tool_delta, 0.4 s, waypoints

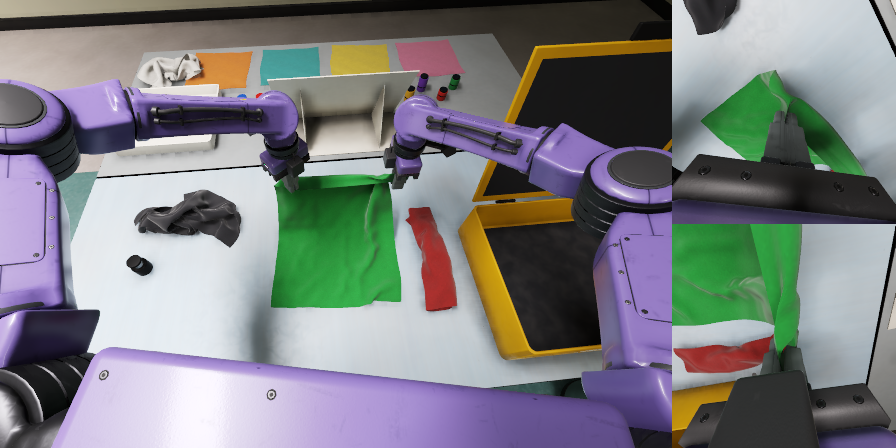R 155 604 467, 0 100 3, -10 -3 99, 7. L -109 581 442, 0 100 1, 73 -1 68, 2. Base. Head 6 60. Camera 772, 0 87 50, 100 0 0

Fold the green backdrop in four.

R508459488493500503493 L478466488501500533499 B500500500 E500499
